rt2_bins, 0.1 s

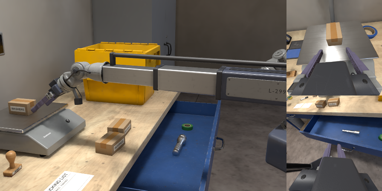R 494 -32 290, 16 73 -66, 85 -45 -29, 20. L 772 764 296, 55 54 -63, 70 -72 0, 80. Camera -443 971 673, 84 -46 -28, -48 -88 -1

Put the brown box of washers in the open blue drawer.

0 128 128 128 128 128 128 190 138 137 125 126 131 128 0
